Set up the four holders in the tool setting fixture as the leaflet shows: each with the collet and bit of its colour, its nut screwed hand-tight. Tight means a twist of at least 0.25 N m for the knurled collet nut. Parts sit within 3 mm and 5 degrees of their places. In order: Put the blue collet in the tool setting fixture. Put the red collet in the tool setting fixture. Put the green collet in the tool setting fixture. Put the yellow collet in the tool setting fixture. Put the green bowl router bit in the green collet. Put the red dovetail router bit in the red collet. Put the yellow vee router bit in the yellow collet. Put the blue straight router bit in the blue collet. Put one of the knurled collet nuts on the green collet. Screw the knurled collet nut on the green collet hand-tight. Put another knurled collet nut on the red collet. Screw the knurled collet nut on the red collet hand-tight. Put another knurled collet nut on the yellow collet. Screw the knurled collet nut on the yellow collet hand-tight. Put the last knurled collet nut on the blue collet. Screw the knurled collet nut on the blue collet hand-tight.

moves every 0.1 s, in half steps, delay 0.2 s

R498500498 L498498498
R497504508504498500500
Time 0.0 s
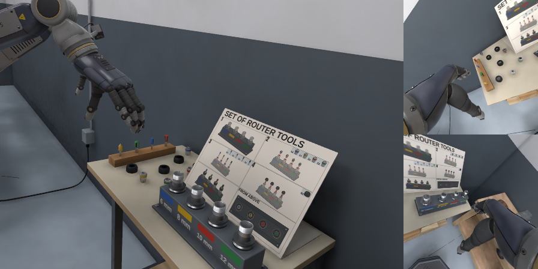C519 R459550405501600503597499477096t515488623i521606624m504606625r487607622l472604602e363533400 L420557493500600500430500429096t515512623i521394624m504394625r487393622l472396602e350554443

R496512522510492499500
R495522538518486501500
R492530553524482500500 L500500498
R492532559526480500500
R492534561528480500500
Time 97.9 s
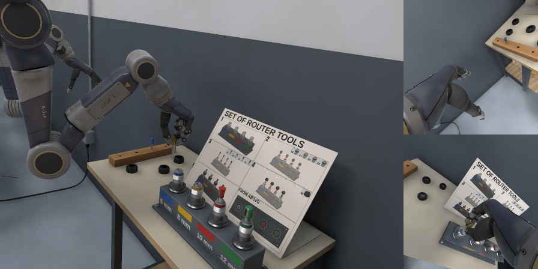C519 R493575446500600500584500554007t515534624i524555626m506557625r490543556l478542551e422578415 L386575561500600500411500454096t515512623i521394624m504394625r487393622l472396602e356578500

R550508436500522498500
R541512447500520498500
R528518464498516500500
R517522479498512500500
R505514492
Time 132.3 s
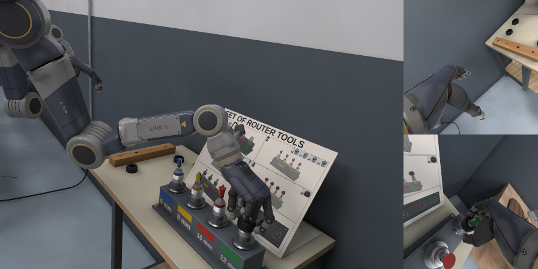C519 R537596392499600500590501457046t515516624i524577625m506578626r490540563l478540556e442572419 L386575561500600500411500454096t515512623i521394624m504394625r487393622l472396602e356578500

R500498498502392500500l500500502
R500498498502390498500r500500501
R500498500504390500500
R500498500504392500500l501500501
R498496498502392500500t500504500i500495500m500495500l501499501
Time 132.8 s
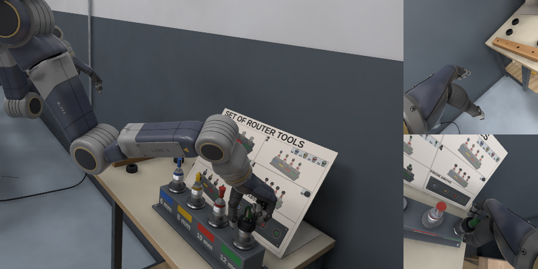C519 R537596392500600499578501562046t515516624i524577625m506578626r490540566l478540558e453567405 L386575561500600500411500454096t515512623i521394624m504394625r487393622l472396602e356578500

R498496498502396500500t500505500
R498494498502402500500t500505500i500494500m500495500
R496494498500436500500t500499500i500494500m500495500
Rt499499500i500494500m500495500
R496498500500530500500t499502500i499498500m500499500
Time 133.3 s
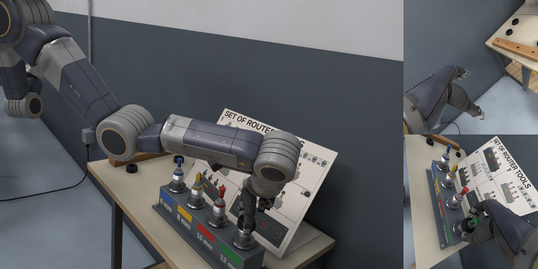C519 R537596392500600500502500600038t516519625i524571626m506572626r490540566l479539559e470549392 L386575561500600500411500454096t515512623i521394624m504394625r487393622l472396602e356578500

R496498500500574500500t500509499i499497499m500497499r500501499l500500499
R496498498500596500500t501514497i499495498m500495497r500500497l500500497
R498498498500604500500t502515497i499493498m500492497e432566561
R498498500500608498500t502514497i499492498m499490497r500500497l501501497
R498498500500610498500r500500497
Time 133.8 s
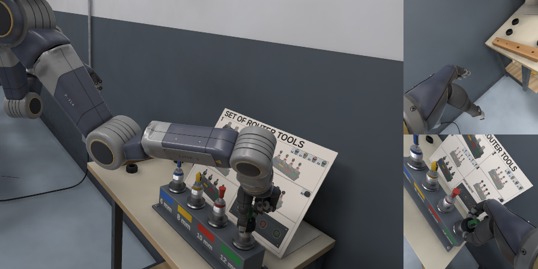C519 R537596392499600500562500579034t514521624i524570625m507572625r490540563l479539557e458563402 L386575561500600500411500454096t515512623i521394624m504394625r487393622l472396602e356578500

R496498500500608500500r500500497l501501498
R496498498500608500500r500500497l500500498
R496498498500608500500
R496498498498606500500t502513498m500490497r500501497l500500498
R496498500498604502500
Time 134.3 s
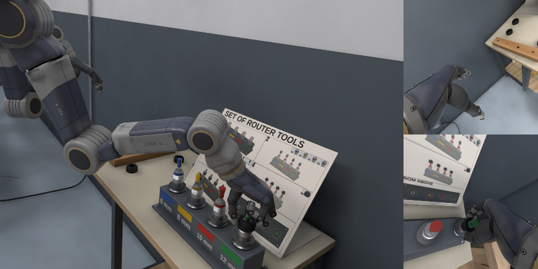C519 R537596392500600501599500487034t515522624i524570625m506572626r490540559l479540553e442573414 L386575561500600500411500454096t515512623i521394624m504394625r487393622l472396602e356578500

R496498500500606502500
R496498500500610502500i499491498r499501499l500501499
R494498500498610502500
R494498500498610502500t500507499i499495499m500495499
R494498500498610502500t499500500i499500500m500501500r501499500l500499501
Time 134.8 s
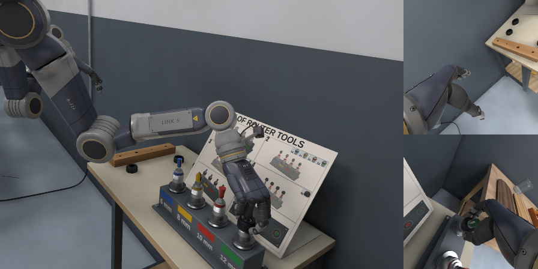C519 R537596392501600501542500409034t516521624i524570625m506571626r490541557l478541552e449567424 L386575561500600500411500454096t515512623i521394624m504394625r487393622l472396602e356578500

R494498502498584502500t500499500i500502500m500502500
R496498502500540502500t500498500i500503500m500503500
R496498500500486502500t500496500i500503500m500503500
R496498500500434502500t500495500i500505500m500505500r500500502l501500502
R498498500502400500500t499497500m500503500r500499503
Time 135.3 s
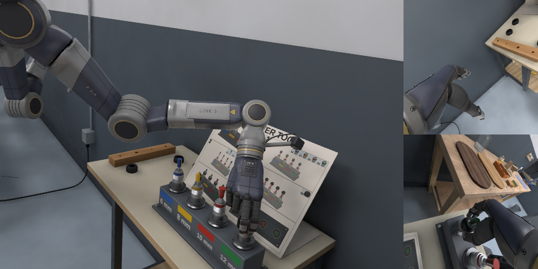C519 R537596392500600500491500400040t516519625i524574625m506575626r491540557l478540552e461557427 L386575561500600500411500454096t515512623i521394624m504394625r487393622l472396602e356578500

R498496500502390500500i499503500r499500507l501499505
R498498500500390500500m500500499r499501505l500499504
R498500500500392498500r499501503l500499504
R500498500500394498500r500500502
R500498498500394498500r500500502
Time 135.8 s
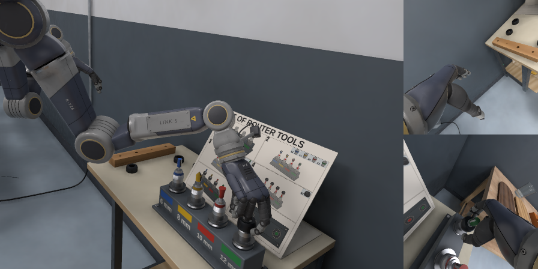C519 R536596392499600500578501438047t515515624i523578625m506578625r490540564l479539558e443571420 L386575561500600500411500454096t515512623i521394624m504394625r487393622l472396602e356578500

R498498498502394500500
R498498498502394500500r500500501
R500498500502392500500
R500500500502392500500
R500498498504390500500
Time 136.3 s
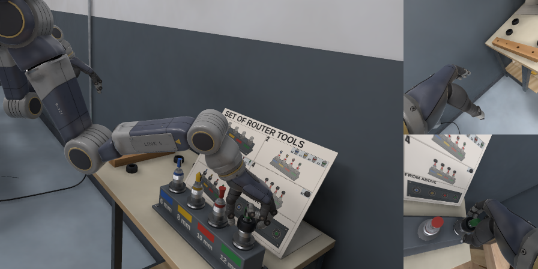C519 R536596392500600499594501533047t515515624i523578625m506578625r490540566l479539559e447570410 L386575561500600500411500454096t515512623i521394624m504394625r487393622l472396602e356578500

R500496498504390500500
R498496498502394500500t500505500i500495500m500496500
R496496498500398500500
R496496498500412502500t500505500i500495500m500496500
R496494498502452500500t500499500i500495500m500496500
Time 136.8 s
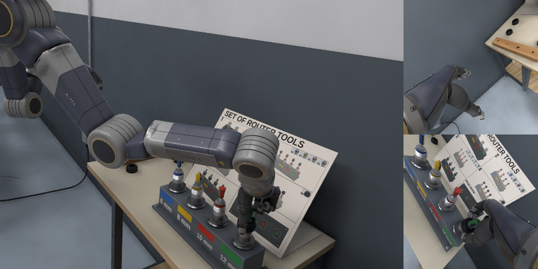C519 R537597392500600499522501598041t515518625i523574625m506575625r490540566l479539559e466555395 L386575561500600500411500454096t515512623i521394624m504394625r487393622l472396602e356578500

R496496498502486500500t500499500i500495500m500496500
Ri500495500m500496500
Rt500505499i500498499m500499499
R498498498498512500500t500510498i500496499m500497499r500501498l500501499
R498498500498550500500t501515497i499494498m500495498r500500497l501500497
